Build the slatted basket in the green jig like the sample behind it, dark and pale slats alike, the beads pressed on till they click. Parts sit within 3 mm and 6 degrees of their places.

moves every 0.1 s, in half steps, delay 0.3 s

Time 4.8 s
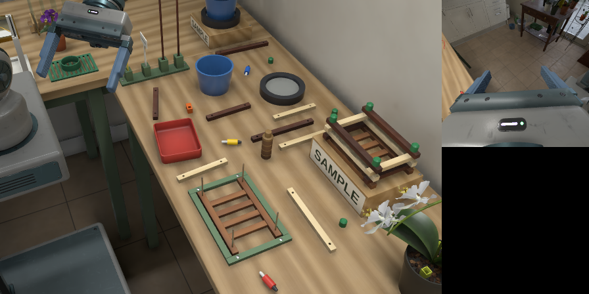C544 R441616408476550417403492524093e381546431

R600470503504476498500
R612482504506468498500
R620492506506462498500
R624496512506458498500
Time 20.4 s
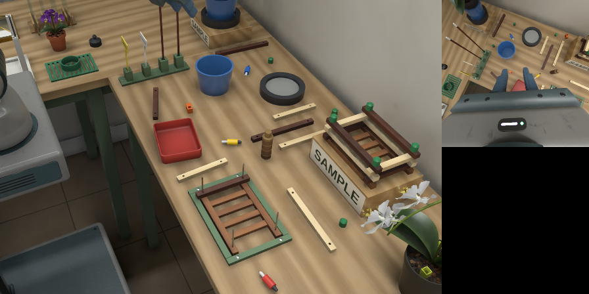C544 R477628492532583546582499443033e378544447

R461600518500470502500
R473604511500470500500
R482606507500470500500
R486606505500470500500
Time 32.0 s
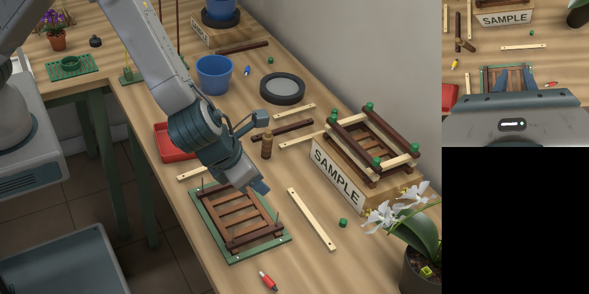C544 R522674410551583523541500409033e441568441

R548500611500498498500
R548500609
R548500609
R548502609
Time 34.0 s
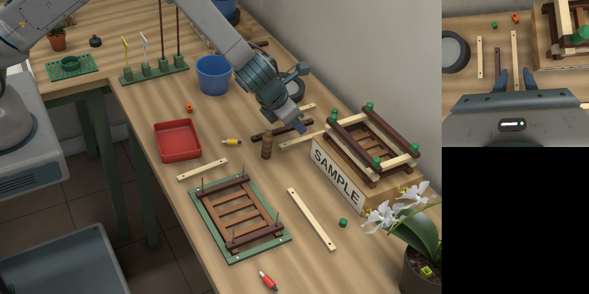C544 R549693468551583523542500409033e454585467

R535554514
R520546509
R508534502
R504526500
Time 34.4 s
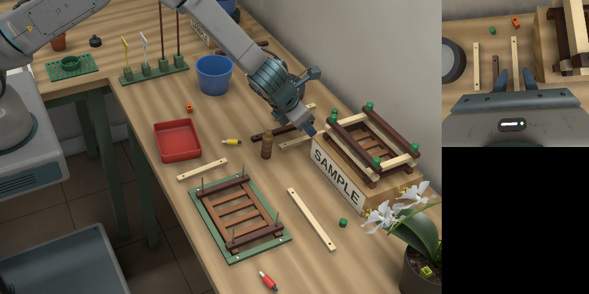C544 R557701472551583523541500409033e460596470

R502514500
hold
hold
R500502500500500500467
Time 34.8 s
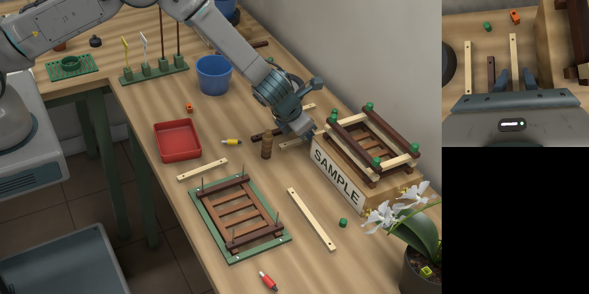C544 R558707472551583523541500409033e462600469

hold
hold
hold
hold
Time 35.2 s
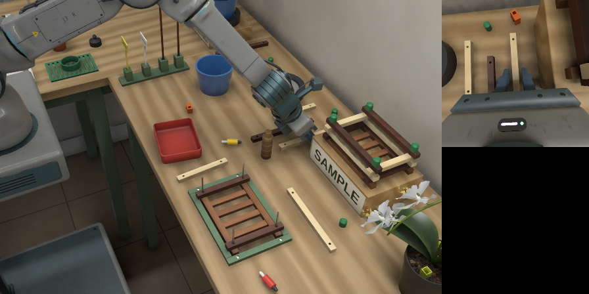C544 R558707472551583523541500409013e462600469

hold
R500486500
R500468500500502500500
R498440500500508500500
R498420498500518498500
R496410496502526496500
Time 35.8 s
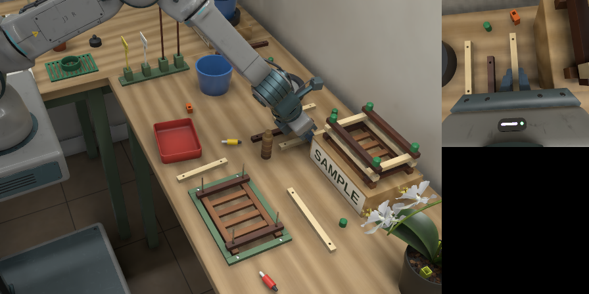C544 R558704472551583523540500409013e461598470

R492410496502532492500
R486414493503536490500
R480418493503538488500
R467428488503538486500
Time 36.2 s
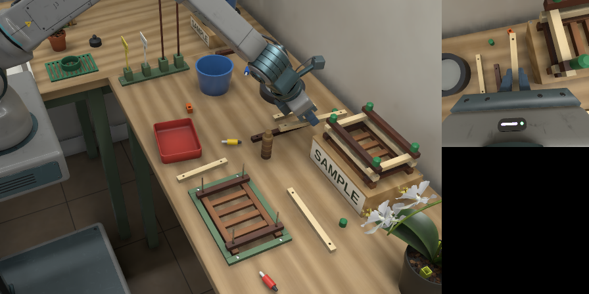C544 R557687471556581515525500403013e454588476

R455440484501538486500
R445460479499536486500
R443478477499532488500e460448470
R445494473498528492500e473450437
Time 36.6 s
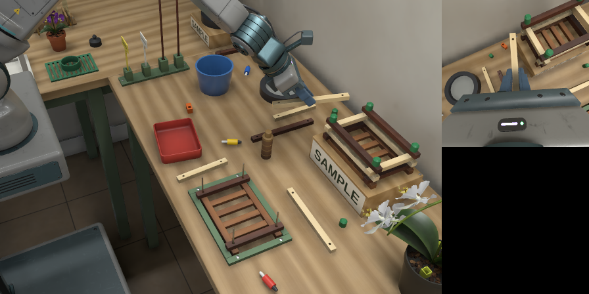C544 R551673469566576500499500400013e442577483

R448496467500528494500e479460445
R440500461500530496500e475472475
R434500453498536496500e472476497
R433502438500538500500
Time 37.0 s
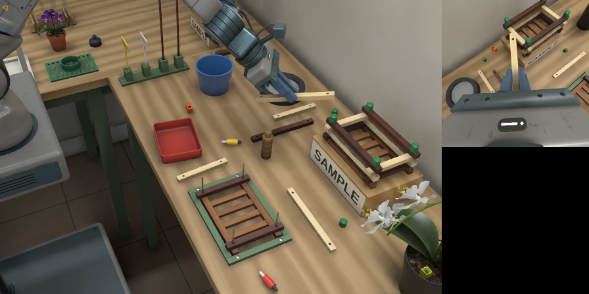C544 R540669464569571485478500402013e435567474

R440504427502540504500
R452504419504540508500
R460504416505540510500
R472504414509538512500
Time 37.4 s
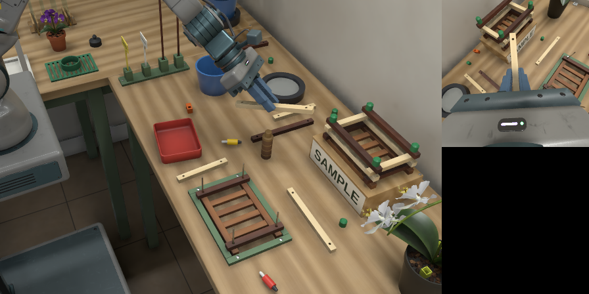C544 R527669453563570468454500411013e430563473

R480504413511538513500
R490506413511538513500
R498510416509538511500
R504524424510538507500
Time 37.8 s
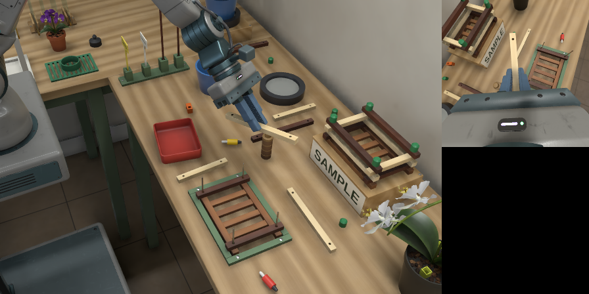C544 R521670436547577457432500427013e431562465

R505538434508536504500
R504550454506530502500
R503550472502522502500
R501542488500512500500
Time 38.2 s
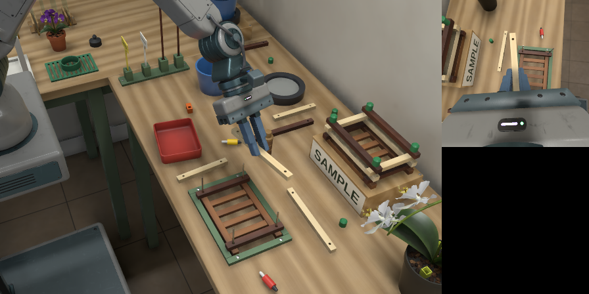C544 R521675420530582452415500447013e439566456

R500530496500506500500
R500518498500504500500
R500510500
R500506500
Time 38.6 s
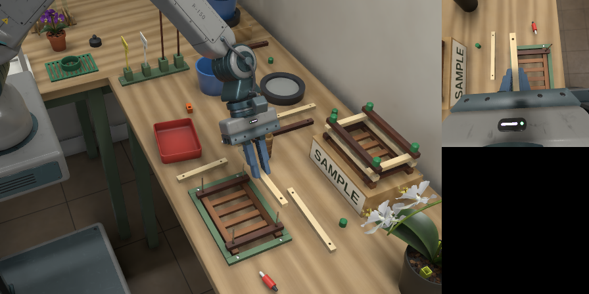C544 R521683416524583449410500457013e445572456

hold
hold
hold
hold
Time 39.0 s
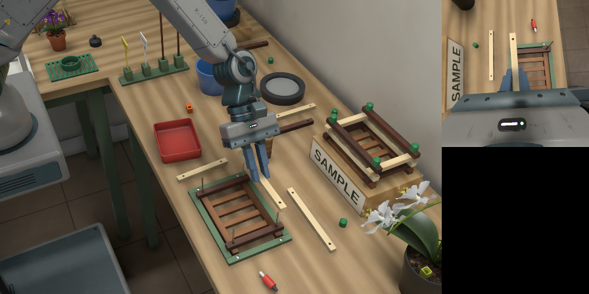C544 R521685416523583449409500458013e446573456

R500502500
R498504500
R498508500
R498510500
R498512500
R498512500
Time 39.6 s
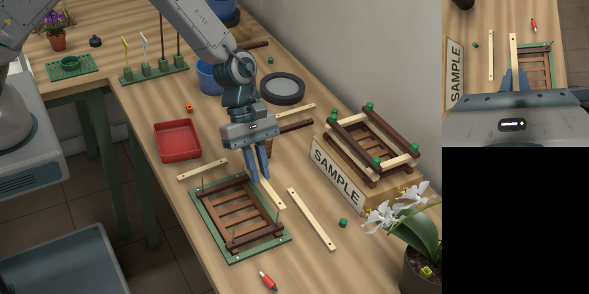C544 R521686416523583449409500458013e446573457

R500512500
R500512500
R500510500
R500508500
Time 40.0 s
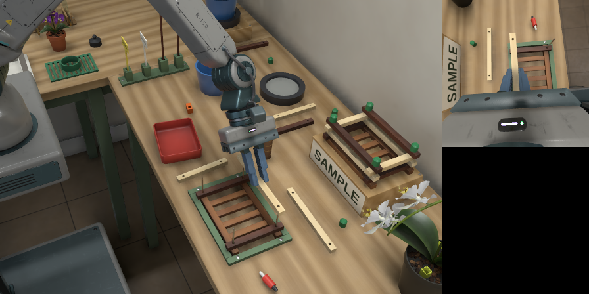C544 R521688416523583449409500458013e448575457

hold
hold
hold
R500510500
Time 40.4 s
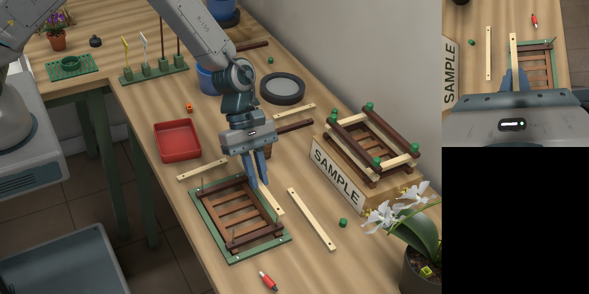C544 R521690416523583449409500458013e449576458

R500524500
R500538500
R500542500
R498538500
R500526500
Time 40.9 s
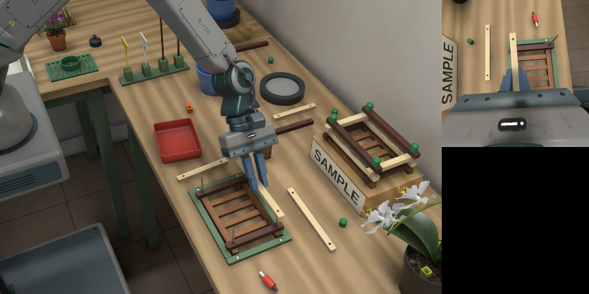C544 R521693416523583449409500458013e451578459

R500514502
R500506502
R500504500
R500502500500500500520
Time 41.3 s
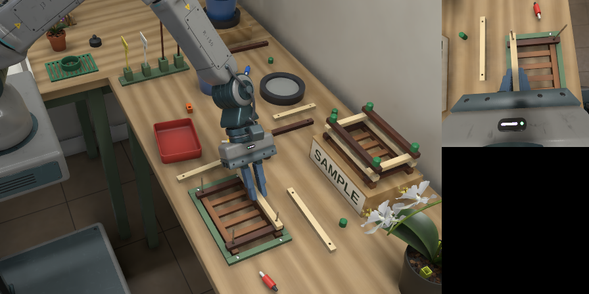C544 R521699416523583449409500458013e453582461

hold
hold
hold
hold
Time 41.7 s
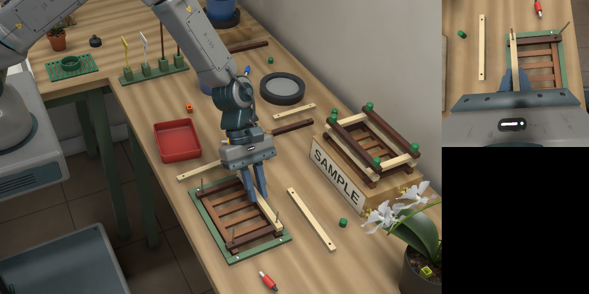C544 R521700416523583449409500458033e454582461

hold
R498486500500500500494
R498468498
R500442498
R502424500
R508426502498502502500
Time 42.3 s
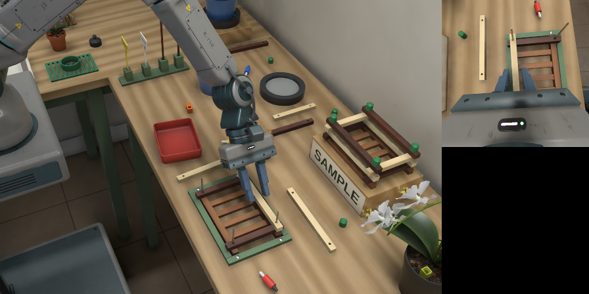C544 R520697416523583449409500458027e452580460

R520442503496502504500
R548476508490502507500
R571500512486502509500
R587520517481502513500
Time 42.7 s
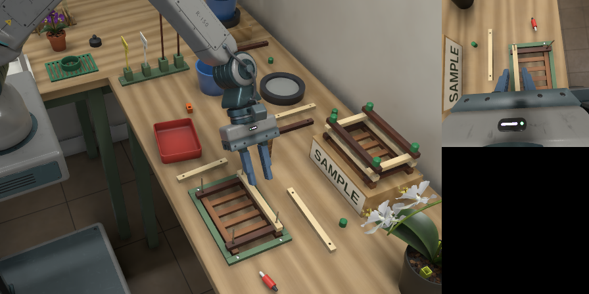C544 R522684417522582448409498458027e447574456

R589526517481500513500
R573532514483500511500
R552536511488500507500
R528530505492500504500
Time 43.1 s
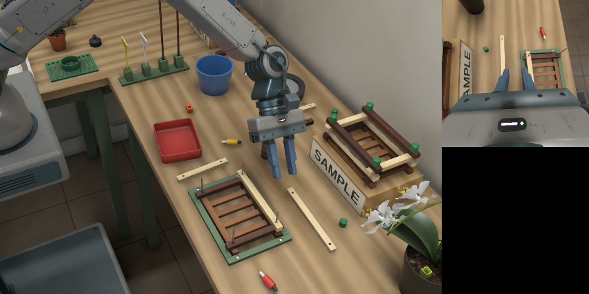C544 R538686419515578439409486460027e458588459

R512522503496500502500
R504512500
R500508500
R500504500
